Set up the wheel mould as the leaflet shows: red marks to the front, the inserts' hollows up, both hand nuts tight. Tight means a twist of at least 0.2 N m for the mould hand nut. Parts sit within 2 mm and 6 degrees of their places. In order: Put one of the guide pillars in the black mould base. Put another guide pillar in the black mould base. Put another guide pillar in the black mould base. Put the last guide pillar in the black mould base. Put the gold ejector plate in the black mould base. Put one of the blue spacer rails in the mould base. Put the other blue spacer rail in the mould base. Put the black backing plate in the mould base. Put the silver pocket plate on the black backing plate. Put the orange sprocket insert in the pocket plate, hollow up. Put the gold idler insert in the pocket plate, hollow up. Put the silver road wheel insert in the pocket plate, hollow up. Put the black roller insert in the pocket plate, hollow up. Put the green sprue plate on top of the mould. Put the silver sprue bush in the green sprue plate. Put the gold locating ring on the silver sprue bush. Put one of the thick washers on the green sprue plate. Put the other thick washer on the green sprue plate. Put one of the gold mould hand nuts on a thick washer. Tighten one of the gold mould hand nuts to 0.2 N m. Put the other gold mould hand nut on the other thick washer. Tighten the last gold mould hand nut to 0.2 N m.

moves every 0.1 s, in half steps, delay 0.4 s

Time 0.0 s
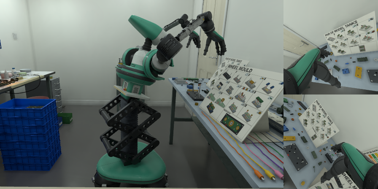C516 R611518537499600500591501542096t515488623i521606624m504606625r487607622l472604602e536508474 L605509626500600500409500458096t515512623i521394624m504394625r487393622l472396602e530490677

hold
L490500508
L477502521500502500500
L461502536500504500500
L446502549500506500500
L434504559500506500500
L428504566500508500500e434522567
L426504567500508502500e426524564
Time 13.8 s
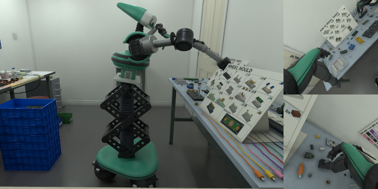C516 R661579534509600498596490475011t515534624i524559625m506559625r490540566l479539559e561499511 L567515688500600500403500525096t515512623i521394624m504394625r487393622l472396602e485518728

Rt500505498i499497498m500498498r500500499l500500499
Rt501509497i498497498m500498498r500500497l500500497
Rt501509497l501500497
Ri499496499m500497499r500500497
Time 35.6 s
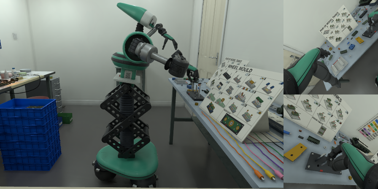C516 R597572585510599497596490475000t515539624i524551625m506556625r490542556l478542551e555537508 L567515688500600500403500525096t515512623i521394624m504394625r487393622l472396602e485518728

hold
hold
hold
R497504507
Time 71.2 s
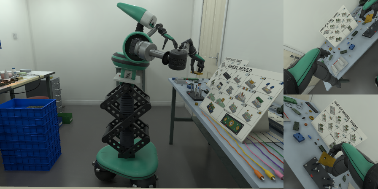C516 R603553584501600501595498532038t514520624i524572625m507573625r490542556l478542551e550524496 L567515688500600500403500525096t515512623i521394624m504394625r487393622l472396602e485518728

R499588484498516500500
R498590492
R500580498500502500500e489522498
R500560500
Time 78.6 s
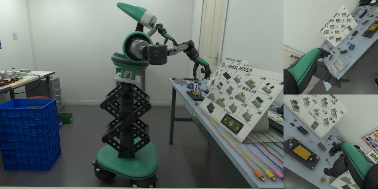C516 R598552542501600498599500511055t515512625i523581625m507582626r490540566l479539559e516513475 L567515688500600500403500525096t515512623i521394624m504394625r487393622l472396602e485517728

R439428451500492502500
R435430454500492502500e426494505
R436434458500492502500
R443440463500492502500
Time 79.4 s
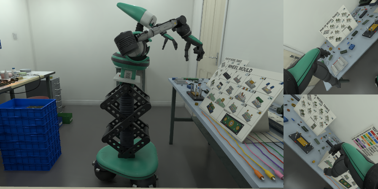C516 R574522520501600499597499524055t515512625i523581625m507582626r490540566l479539559e481505474 L567515688500600500403500525096t515512623i521394624m504394625r487393622l472396602e485518728

R498498498
hold
R500500500
hold
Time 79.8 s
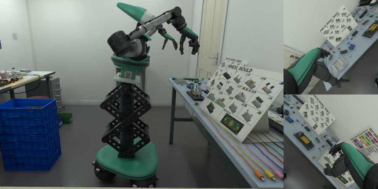C516 R568515515500600500596500527055t515512625i523581625m507582626r490540566l479539559e477506475 L567515688500600500403500525096t515512623i521394624m504394625r487393622l472396602e485518728

hold
R502500500
hold
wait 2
B500498505
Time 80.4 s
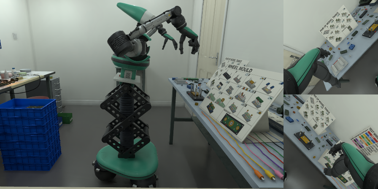C516 R568515515500600500596500526055t515512625i523581625m507582626r490540566l479539559e478506475 L567515688500600500403500525096t515512623i521394624m504394625r487393622l472396602e485518728

B498493519
B497486536
B497481548
B497481550
R502502496 B497484542
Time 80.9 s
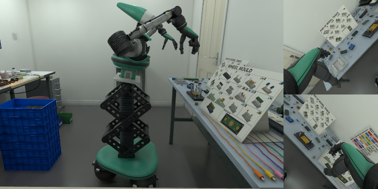C516 R569515516500600500596500528055t515512625i523581625m507582626r490540566l479539559e480506474 L566515689500600500403500524096t515512623i521394624m504394625r487393622l472396602e482517727

B498490525
B499495514
B497493520
B495487536
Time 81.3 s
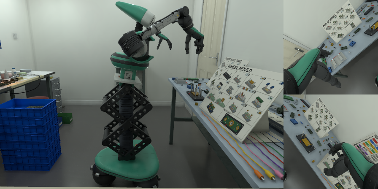C516 R579515520500600500591500540055t515512625i523581625m507582626r490540566l479539559e497506467 L551515691500600500401500510096t515512623i521394624m504394625r487393622l472396602e464518718

B493482547
B493481549
B494484541
B497491525
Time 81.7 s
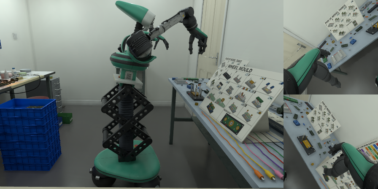C516 R583515524500600499588501547055t515512625i523581625m507582626r490540566l479539559e505506464 L545516693500600499400500504096t515512623i521394624m504394625r487393622l472396602e454518712

B498495514
B496493521
B492488537
B490483548
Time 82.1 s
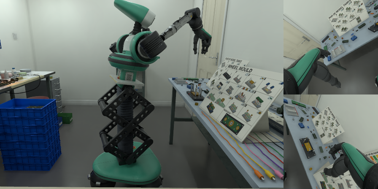C516 R590515528500600500582500558055t515512625i523581625m507582626r490540566l479539559e519506461 L529515691500600500400500491096t515512623i521394624m504394625r487393622l472396602e439518701

B490482548
B492486540
B495492524
hold
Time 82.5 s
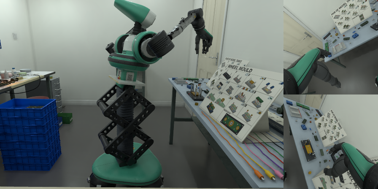C516 R593515535500600499577501564055t515512625i523581625m507582626r490540566l479539559e530506460 L519516692500600499402500482096t515512623i521394624m504394625r487393622l472396602e426518691

hold
hold
hold
hold
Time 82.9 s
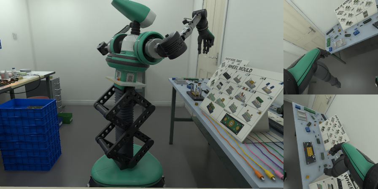C516 R596515539500600500570500571055t515512625i523581625m507582626r490540566l479539559e538506459 L508515688500600500404500473096t515512623i521394624m504394625r487393622l472396602e417518682

hold
hold
hold
E508510
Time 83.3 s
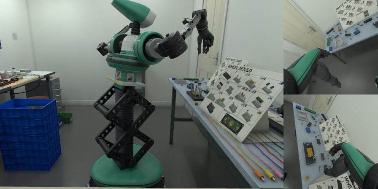C516 R596515539500600500570500571055t515512625i523581625m507582626r490540566l479539559e538506459 L508515688500600500404500473096t515512623i521394624m504394625r487393622l472396602e417518682

E525532
E544556
E551565
E541552
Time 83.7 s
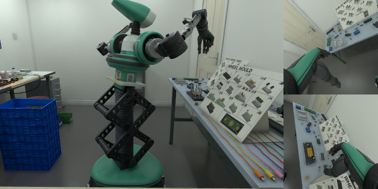C516 R596515540500600500570500571055t515512625i523581625m507582626r490540566l479539559e538506459 L508515688500600500404500473096t515512623i521394624m504394625r487393622l472396602e417518682

hold
hold
hold
hold
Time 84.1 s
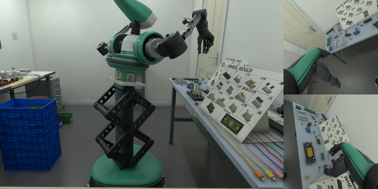C516 R596515539500600500570500571055t515512625i523581625m507582626r490540566l479539559e538506459 L508515688500600500404500473096t515512623i521394624m504394625r487393622l472396602e417518682

hold
hold
hold
hold
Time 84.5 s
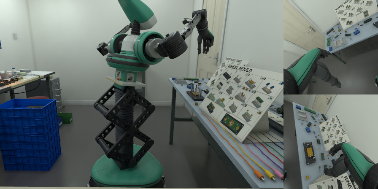C516 R596515539500600500570500571055t515512625i523581625m507582626r490540566l479539559e538506459 L508515688500600500404500473096t515512623i521394624m504394625r487393622l472396602e417518682

Li501500500r500513502l500503502
Li502500500m501500500r500540494l502524507
Li502500500m502500500r502561468l506556494
Lr503551450l507561465
Lr502525452l504538454
Lr501505474l502510464
Ll500500488
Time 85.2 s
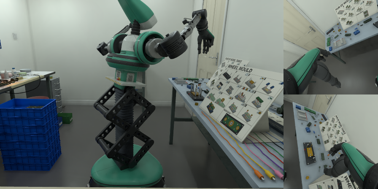C516 R596515539500600500570500571055t515512625i523581625m507582626r490540566l479539559e538506459 L508515688500600500404500473096t515512623i523395624m505394625r487435614l474423609e417518682

Lt500499500i501503501m500501500r500500498l501499495
L510506495500496500500t500494501i501510501m500507500r500500499
L526516488500490500500t500489501i500515501m500512500
L545528481500482500500t500485501i500512500m500512500
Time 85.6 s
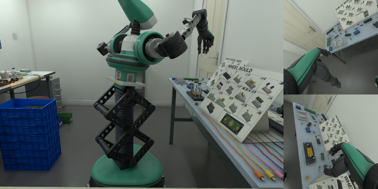C516 R596515539500600500570500571055t515512625i523581625m507582626r490540566l479539559e538506459 L508515688500600500404500473096t515512623i523394624m506394625r490460567l478462562e417518682

L559538473500476500500t500494500i500504500m500510500
L570544466500470500500t500495500i500502500m500505500
L579550464500466500500t500495500i500503500l500500499
L582552461501466498500t500498500i500499500
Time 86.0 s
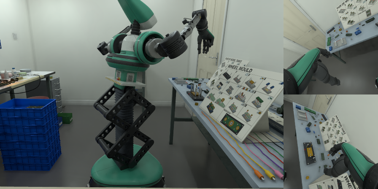C516 R596515539500600500570500571055t515512625i523581625m507582626r490540566l479539559e538506459 L513519686500600500406500466080t515501624i524409626m506405625r490460566l479461560e419516684

L582552461501466498500t500499500i500500499m500501500
L582552461501466498500i500499500
L582552461500466500500i500501500e620460529
L581552460500466500500e631460517
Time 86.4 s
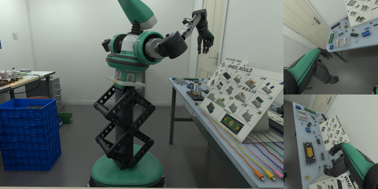C516 R596515539500600500570500571055t515512625i523581625m507582626r490540566l479539559e538506459 L529529678500600500417499445070t515495624i524411626m506410625r490460566l479461559e431507691

L581550460501466498500
L581552460501466498500
L581552460501466498500
L581552460501466498500
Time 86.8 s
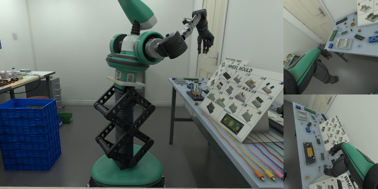C516 R596515540500600500570500571055t515512625i523581625m507582626r490540566l479539559e538506459 L546541669499600499433499426070t515496624i524411625m506410625r490460566l479461559e457499697

L581552460501466498500
L579550459500468500500e615512451
L579550459500468500500e605516443
L580550462499466497500e598526436
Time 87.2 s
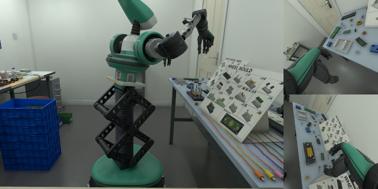C516 R596515539500600500570500571055t515512625i523581625m507582626r490540566l479539559e538506459 L563552661500600500454500411070t515496624i524411625m506410625r490460566l479461559e486497693

L580552462499466497500e591534429
L578552461501468498500e584538420
L578550461501468498500e578540412
L573546465499470497500e567542410
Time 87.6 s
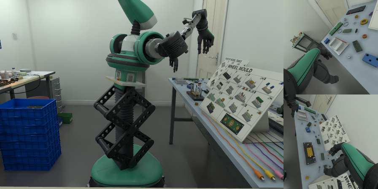C516 R596515539500600500570500571055t515512625i523581625m507582626r490540566l479539559e538505459 L581563652499600500478500402070t515496624i524411625m506410625r490460566l479461559e510502681

L565542470499472497500e553544410
L551532475499478497500e539542421
L535524481500486500500e521538438
L519514493500492500500e510526464
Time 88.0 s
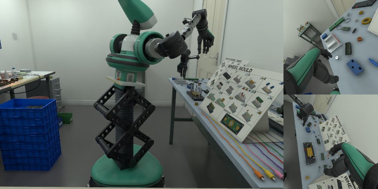C516 R596515539500600500570500571055t515512625i523581625m507582626r490540566l479539559e538506459 L597575644499600500502500400070t515496624i524411625m506410625r490460566l479461559e527510662

L507504500
hold
hold
hold
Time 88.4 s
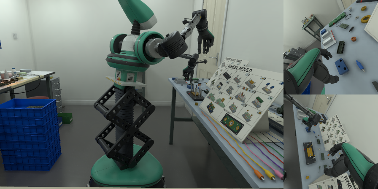C516 R596515539500600500570500571055t515512625i523581625m507582626r490540566l479539559e538505459 L606580639499600500515500401070t515496624i524411625m506410625r490460566l479461559e533518647

hold
hold
L506518501
L512536503
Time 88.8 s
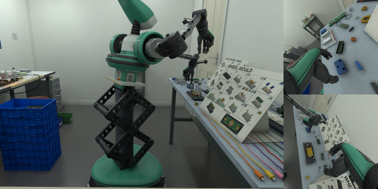C516 R596515539500600500570500571055t515512625i523581625m507582626r490540566l479539559e538505459 L606580639500600500515500401070t515496624i524411625m506410625r490460566l479461559e533518647

L508542502e498534485
L503538502499500497500
L501530503
L500520500
L498510499
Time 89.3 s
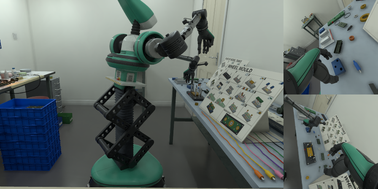C516 R596515539500600500570500571055t515512625i523581625m507582626r490540566l479539559e538506459 L607586640500600500515500401070t515496624i524411625m506410625r490460566l479461559e533522644

L500502500
hold
hold
Lt500497500i500503500m500503500
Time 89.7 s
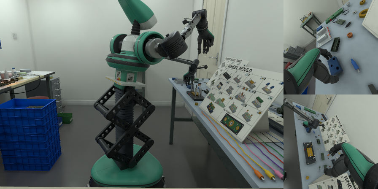C516 R596515539500600500570500571055t515512625i523581625m507582626r490540566l479539559e538506459 L608591640501600500515500401070t515496624i524411625m506410625r490460566l479461559e533525643

Lt500495500i500505500m500505500
Lt500495500i500505500
Lt500495500i500505500m501505500
Lt500495500i500505500m501505500
Li500505500m500505500
Lt500496500i500499500m499500500
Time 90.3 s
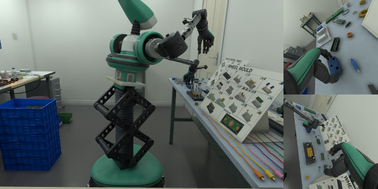C516 R596515539500600500570500571055t515512625i523581625m507582626r490540566l479539559e538506459 L608591640501600500515500401063t515492624i524414625m506414625r490460566l479461559e533525643

Lt500493500i500503500m500503500
Lt501479497i499510499m500510498r500500498l500500498
Lt502467492i499518497m500517495r500500497l501500497
Lt503464491i498520497m499519495r500500497
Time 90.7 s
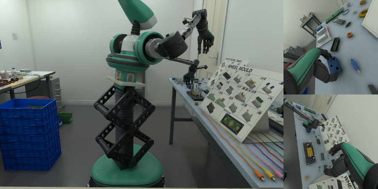C516 R596515539500600500570500571055t515512625i523581625m507582626r490540566l479539559e538506459 L608591640501600500515500401055t515487624i524418625m506418626r490460566l479461559e533525643

Lt503463490i498521497m499520495r500500497l501499497
Lr500500497
Lr500500497l500500498
Lr500500497l500500498
L500496500
L500482500r500499497l500499498
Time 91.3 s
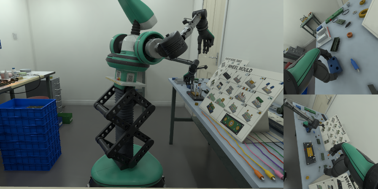C516 R596515539500600500570500571055t515512625i523581625m507582626r490540566l479539559e538506459 L608591640501600500515500401052t515486625i523419625m506419625r490460562l479460556e533525643

L499462497500502500500
L499446490500510500500
L496440479500520500500t502462489i499520496m500519495r500499499l500499499
L496444472500528500500
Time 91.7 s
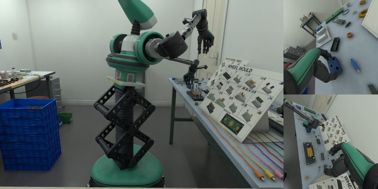C516 R596515539500600500570500571055t515512625i523581625m507582626r490540566l479539559e538506459 L608591640501600500515499401052t515486625i523419626m506419625r490460559l479460553e533525644

L497452467502534501500
L496454465502536501500r499499499e494470522
L495454462500536500500e495468520
L497456463500536500500e493472519
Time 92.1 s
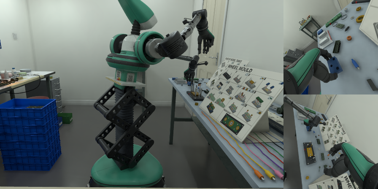C516 R596515539500600500570500571055t515512625i523581625m507582626r490540566l479539559e538506459 L607580637501600499504499400052t515486625i524420626m506419625r490459557l478459552e532520649

L495458462499536502500e496476514
L497458463499536502500e493476515
L497460463498536499500e493478515
L497464463498536499500e492482514
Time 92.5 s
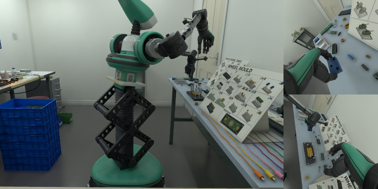C516 R596515539500600500570500571055t515512625i523581625m507582626r490540566l479539559e538506459 L606571629501600500478500403052t514486625i524420625m506419625r490458556l478458551e531514653

L496470465500536500500e493484512
L496474465500536500500e494486510
L496478465500536500500e493486512
L497480463500536500500
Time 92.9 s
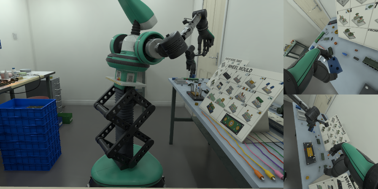C516 R596515539500600500570500571055t515512625i523581625m507582626r490540566l479539559e538506459 L606563621500600499452500412052t514486625i524420625m506419625r490458556l478458551e529509656

L497486463500536500500t504462489r500499499
L497488463498536499500
L496490465498536499500
L496496465500536500500
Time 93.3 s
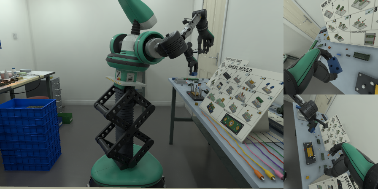C516 R596515539500600500570500571055t515512625i523581625m507582626r490540566l479539559e538505459 L605558613500600500430500428052t514486625i524420625m506419625r490458556l478458551e528506658

L496500465500536500500
L497502463500536500500
L497502463500536500500
L495502462498536499500e498500503
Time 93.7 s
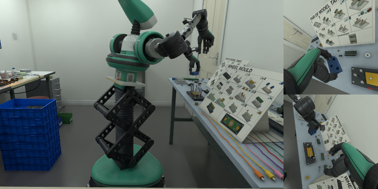C516 R596515539500600500570500571055t515512625i523581625m507582626r490540566l479539559e538505459 L604556605500600499413500450052t515486625i524420625m506419625r490457556l478458551e528507659

L496502465497536501500e498500503
L495508469500534500500e498506503
L496516472500528500500e499512502
L499526483500516500500e499514502
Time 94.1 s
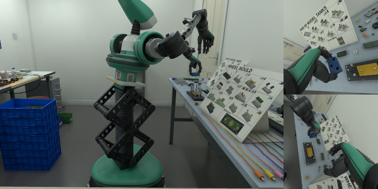C516 R596515539500600500570500571055t515512625i523581625m507582626r490540566l479539559e538505459 L603557597500600500403500475052t515486625i524420625m506419625r490457556l478458551e527508660

L499528495
L500518500
L500504500498500499500
Lt505462489i498520496
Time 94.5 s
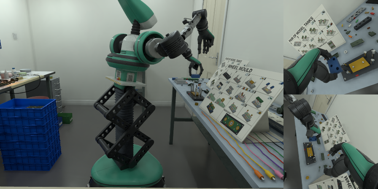C516 R596515539500600500570500571055t515512625i523581625m507582626r490540566l479539559e538505459 L602560591499600500400499498052t515486625i524420625m506419625r490457556l478458551e528510660

hold
hold
hold
hold
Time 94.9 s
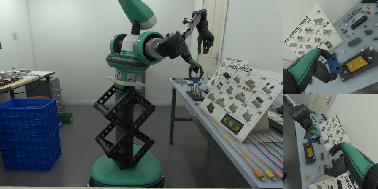C516 R596515539500600500570500571055t515512625i523581625m507582626r490540566l479539559e538505459 L603564590500600499400500499052t515486625i524420625m506419625r490457556l478458551e527511660

L492498498496500502500
L488500497492500502500
L489498498
hold
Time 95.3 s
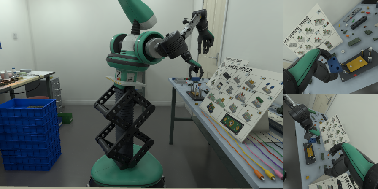C516 R596515539500600500570500571055t515512625i523581625m507582626r490540566l479539559e538505459 L603564590500600499400500499052t517486625i524420625m506420625r490457556l478458551e527511660

hold
L500498500t502462489
hold
hold
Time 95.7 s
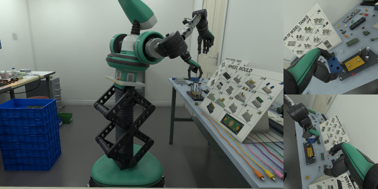C516 R596515539500600500570500571055t515512625i523581625m507582626r490540566l479539559e538505459 L601564590499600496400499499052t517486625i524420625m506420625r490457556l478458551e527512662

hold
L498498499499502502500
L500500500499504502500
L500502500500504500500
L500504500
L498504499
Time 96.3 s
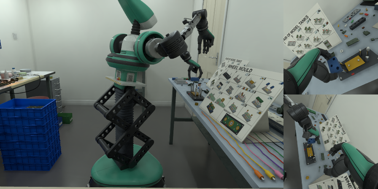C516 R596515539500600500570500571055t515512625i523581625m507582626r490540566l479539559e538505459 L601564590498600495400498499052t516486625i524420625m506420625r490457556l478458551e527512662

L500502500t501462489
L500502500
L500502500
L498502499
